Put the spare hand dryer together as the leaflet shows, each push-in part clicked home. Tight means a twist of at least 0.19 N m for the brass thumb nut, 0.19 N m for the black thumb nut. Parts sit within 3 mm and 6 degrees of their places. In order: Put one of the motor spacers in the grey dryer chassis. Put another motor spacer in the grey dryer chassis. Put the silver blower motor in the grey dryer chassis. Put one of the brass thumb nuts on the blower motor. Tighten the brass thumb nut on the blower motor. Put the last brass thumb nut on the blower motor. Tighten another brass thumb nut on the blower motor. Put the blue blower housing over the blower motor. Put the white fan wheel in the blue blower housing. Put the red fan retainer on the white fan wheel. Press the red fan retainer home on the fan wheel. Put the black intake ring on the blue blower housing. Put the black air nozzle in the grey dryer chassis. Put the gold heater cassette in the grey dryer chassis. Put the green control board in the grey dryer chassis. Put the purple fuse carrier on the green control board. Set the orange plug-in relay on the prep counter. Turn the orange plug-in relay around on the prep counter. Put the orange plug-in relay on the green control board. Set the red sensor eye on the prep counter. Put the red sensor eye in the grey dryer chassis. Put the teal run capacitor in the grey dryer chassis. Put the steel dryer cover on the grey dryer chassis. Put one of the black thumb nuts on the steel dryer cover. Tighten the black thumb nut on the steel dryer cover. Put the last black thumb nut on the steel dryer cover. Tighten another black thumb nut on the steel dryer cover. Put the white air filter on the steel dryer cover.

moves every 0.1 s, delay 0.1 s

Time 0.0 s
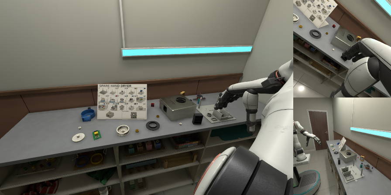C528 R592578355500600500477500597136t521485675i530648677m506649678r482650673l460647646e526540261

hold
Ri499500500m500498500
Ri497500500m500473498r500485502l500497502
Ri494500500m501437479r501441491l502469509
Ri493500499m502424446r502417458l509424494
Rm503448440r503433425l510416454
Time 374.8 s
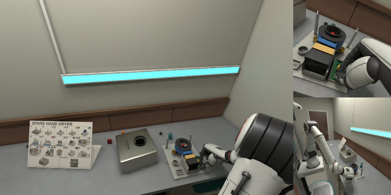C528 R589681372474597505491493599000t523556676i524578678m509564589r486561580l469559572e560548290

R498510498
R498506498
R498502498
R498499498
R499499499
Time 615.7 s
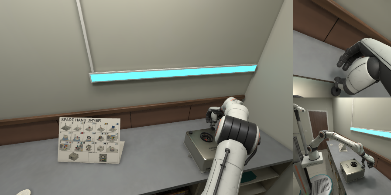C528 R627658438500600503513497599031t522543676i534596678m509596678r486557594l469555585e570572320

R506500494t497489502
R506500492t498488502
R504500491t498487502
R502501490t500486502
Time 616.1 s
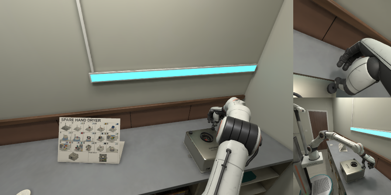C528 R630658437501600504513496599032t519542676i534596678m509596678r486557594l469555585e571572320

R500501490t501486502
R499501490t504488502
R497501491t505492501
R495499492t506496501
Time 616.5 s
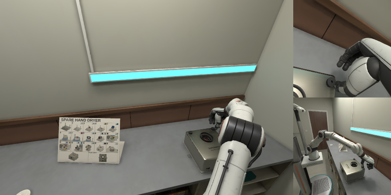C528 R631658434501600504512496599044t517530677i534596678m509596678r486557594l469555585e571570317

R494498492t506499500
R493499493t506502500
R492499494t506504500
R492498496t506506500
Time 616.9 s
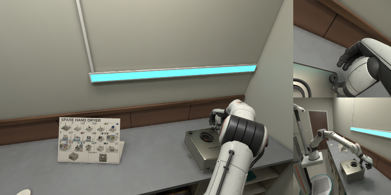C528 R630659431501600504512496599046t519528677i534596678m509596678r486557594l469555585e570568316

R491499497t505507499
R491499499t505508499
R492498500t504509499
Rt504510499
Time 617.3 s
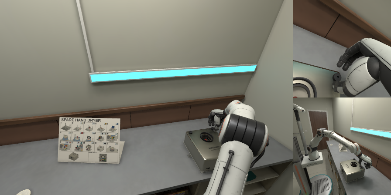C528 R627659430501600503512497599044t522530677i534596678m509596678r486557594l469555585e568566315

Rt503511499
Rt503512498
Rt503512498
R495498502t502513498
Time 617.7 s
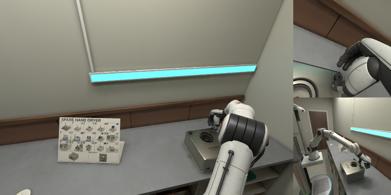C528 R627659430500600503513497599043t522532678i534596678m509596678r486557594l469555585e568566315

R492498503t502514497
R491498505t502515497
R492498506t502516497
R495498507t500515497
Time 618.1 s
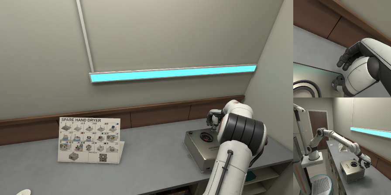C528 R624659431500600503513497599039t526536677i534596678m509596678r486557594l469555585e567566315

R497497507t498513497
R499497507t496508498
R500498507t495503499
R501499506t494499500
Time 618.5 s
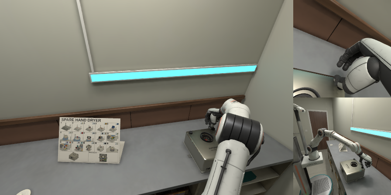C528 R623658434500600503513497599027t525548674i534596678m509596678r486557594l469555585e567567317

R501499505t494496501
R503499504t495494502
R504498504t496492502
R506499503t496492501
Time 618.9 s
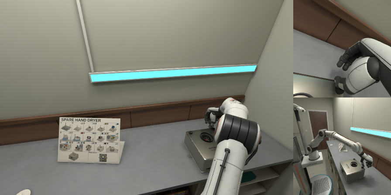C528 R624658437500600503513497599030t522545675i534596678m509596678r486557594l469555585e568569318

R507499501t496492501
R508499499t496492501
R508499498t496491501
R508500497t496490501
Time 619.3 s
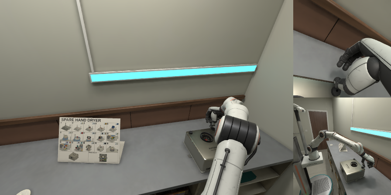C528 R627658438500600503513497599033t522542676i534596678m509596678r486557594l469555585e570571320

R507501495t496489501
R507501493
R506501492t496487502
R504501491t497486502
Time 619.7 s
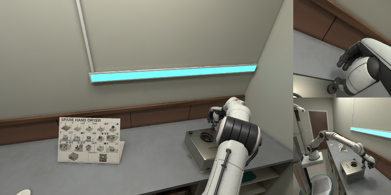C528 R630658437501600504513496599033t519542675i534596678m509596678r486557594l469555585e571572320

R502501490t499486502
R499500490t502488502
R498500491t504492502
R497500491t506496501
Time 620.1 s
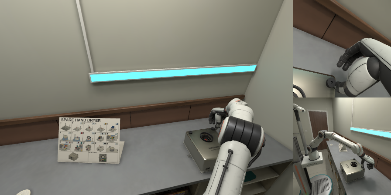C528 R631658434501600504512496599044t515530677i534596678m509596678r486557594l469555585e571571318

R496499492t507500500
R495498493t506503500
R494498494t506505500
R492499494t506506500
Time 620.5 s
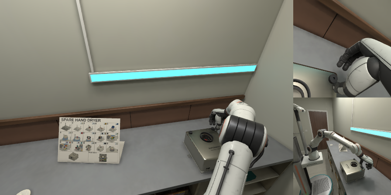C528 R630658432501600504512496599046t519529678i534596678m509596678r486557594l469555585e570569316

R491498496t506506499
R490498498t506507499
R491498499t506508499
R493498500t505509499
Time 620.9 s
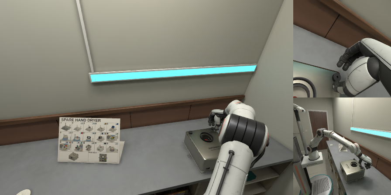C528 R628659430501600503512496599044t521530677i534596678m509596678r486557594l469555585e569566315

Rt504510498
Rt503511498
Rt503512498
Rt503513498
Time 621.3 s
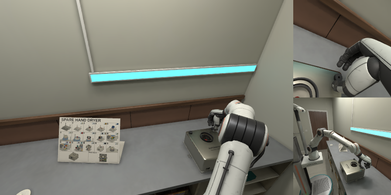C528 R627659430500600503512497599043t523532677i534596678m509596678r486557594l469555585e568566315

R495498502t502514498
R492498504t502514497
R491498506t502515497
R493498507
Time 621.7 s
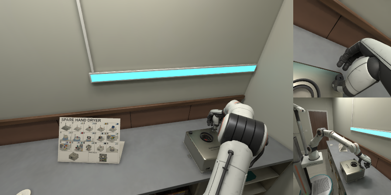C528 R625659431500600503513497599041t525534677i534596678m509596678r486557594l469555585e567566315

R495497507t499515497
R497497507
R499498506t495508498
R500498506t495503500
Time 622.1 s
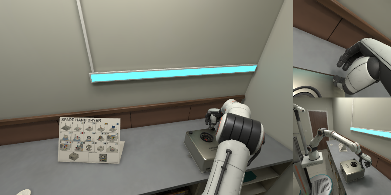C528 R623659434500600503513497599027t526548674i534596678m509596678r486557594l469555585e567567316

R501498506t494498501
R502499506t495495501
R503499505t496493501
R505499504t496493501
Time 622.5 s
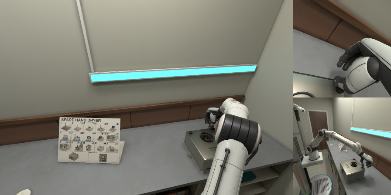C528 R623659436500600503513497599029t522546675i534596678m509596678r486557594l469555585e568568318

R506499502t496492501
R507499501t497492501
R507499500t496492501
R508499498t496491501
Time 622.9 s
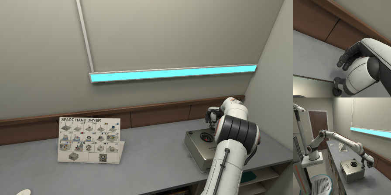C528 R626658438500600503513497599033t522541676i534596678m509596678r486557594l469555585e570571320

R508500496t496491501
R508500495t495490501
R507500494t495488502
R506501492
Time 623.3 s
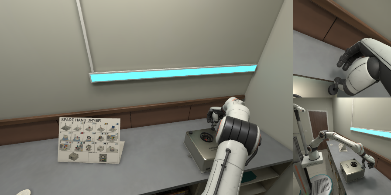C528 R629658438500600504513496599033t520542675i534596678m509596678r486557594l469555585e571572320

R504501491t498487502
R502500490t500487502
R500500490t503488502
R498500491t504491501
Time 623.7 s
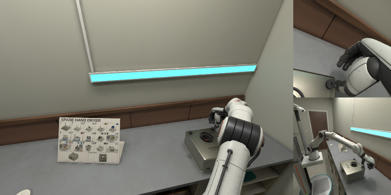C528 R631658435501600504513496599041t515533677i534596678m509596678r486557594l469555585e571572319

R497500491t506496501
R496499492t506499500
R494499493t506502500
R493499493t506504500
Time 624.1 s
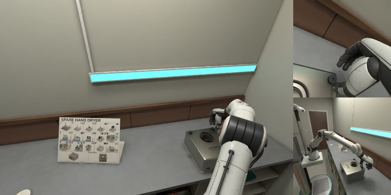C528 R631658432501600504512496599046t519528677i534596678m509596678r486557594l469555585e570569316

R492499494t506506500
R492498496t506507500
R490498498t505507499
R490498499t505508499
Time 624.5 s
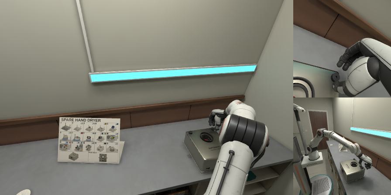C528 R629658430501600504512496599044t520531678i534596678m509596678r486557594l469555585e569567315

Rt505509499
Rt505510499
R497498501t504511498
Rt504511498
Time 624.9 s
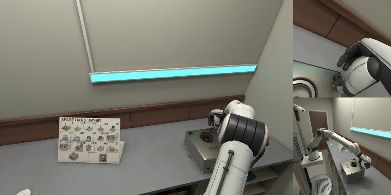C528 R627659430501600503512497599043t522531678i534596678m509596678r486557594l469555585e568566315

Rt503512498
Rt503513498
R497498502t502514497
R495498503
R492498504t502515497
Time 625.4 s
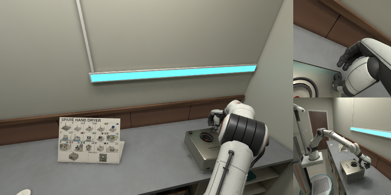C528 R627659430500600503512497599042t522532677i534596678m509596678r486557594l469555585e568566315

R491497506t503516497
R492498507t502517497
R494498508t501517496
R497497507t497514497
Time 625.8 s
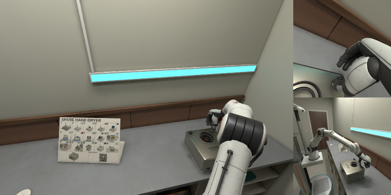C528 R624659431500600503513497599039t526536677i534596678m509596678r486557594l469555585e567566315

R499497507
R500498506t495503499
R500499506t495498500
R501499505t495494501
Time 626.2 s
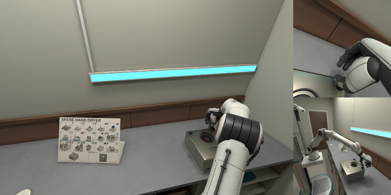C528 R623658434500600503513497599025t524550674i534596678m509596678r486557594l469555585e567567317

R502498504t496492502
R504498504t498491502
R506499503t498491502
R507499501t498491502
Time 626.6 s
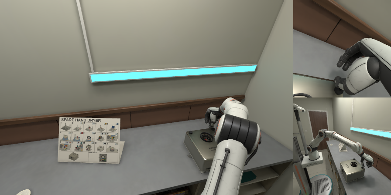C528 R625658438500600503513497599032t522543675i534596678m509596678r486557594l469555585e569570319

R507499500t497491502
R508499499t496491501
R508500496t495491501
R508500494t494491501
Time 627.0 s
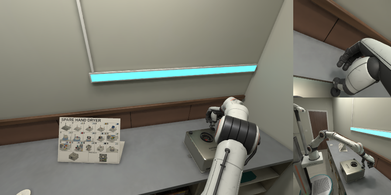C528 R627658439500600503513497599034t524540676i534596678m509596678r486557594l469555585e570572320

R507500493t494489501
R506501492t494488501
R505501491t496486502
R503500490t498485502
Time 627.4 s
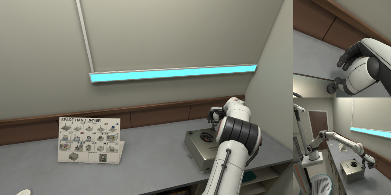C528 R630658437501600504513496599033t519542675i534596678m509596678r486557594l469555585e571572319

R500500490t501487502
R498500491t503492501
R497500491t505496501
R496499492t506501500
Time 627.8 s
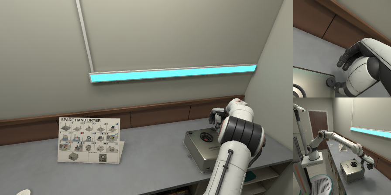C528 R631658434500600504512496599046t516528677i534596678m509596678r486557594l469555585e571571318

R495498493t506503500
R494499494t506505500
R493499494t506506500
R492498495t506507500
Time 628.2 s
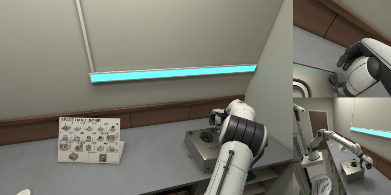C528 R630659431501600504512496599046t519529677i534596678m509596678r486557594l469555585e570568316

R491499497t506507499
R491499500t505508499
R493498501t505509499
R495498501t505510499
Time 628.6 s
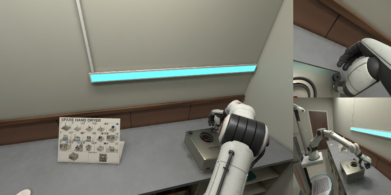C528 R627659430501600503512496599044t520531677i534596678m509596678r486557594l469555585e568566315

Rt505511498
Rt505512498
Rt504513498
hold
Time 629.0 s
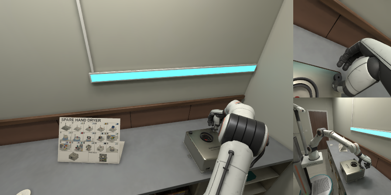C528 R627659430501600503512497599043t522532677i534596678m509596678r486557594l469555585e568566315

Rt503514497
Rt503515497
R495498503t503516497
R492498504
R491498506t503517497
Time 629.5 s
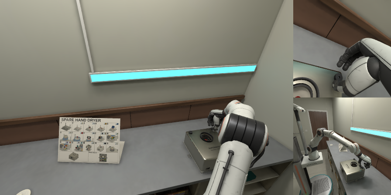C528 R625659430500600503513497599041t523533677i534596678m509596678r486557594l469555585e568565315

R493498507t501517496
R496497507t498515496
R498497507t496510497
R499498507t495504499
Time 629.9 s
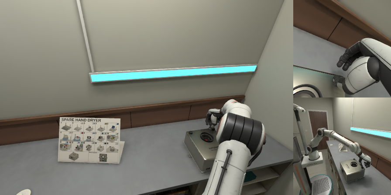C528 R623658432500600503513497599028t527547674i534596678m509596678r486557594l469555585e567566315

R500499506t494499500
R501499506t495496501
R502498506t495494502
R503498505t496492502
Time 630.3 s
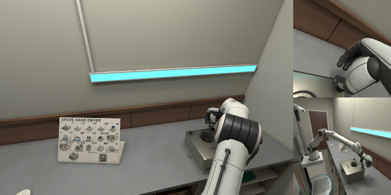C528 R623658436500600503513497599028t523547674i534596678m509596678r486557594l469555585e567568317

R505499503t496492502
R506499502t496493501
R507499501t495493501
R508499500t495492501
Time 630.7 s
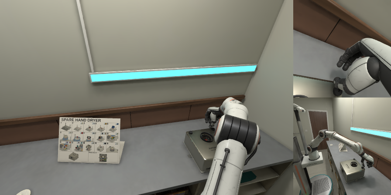C528 R625658438500600503513497599033t522542676i534596678m509596678r486557594l469555585e569570319

R508499498t495492501
R508500496t495491501
R507500495
R507500494t496489501
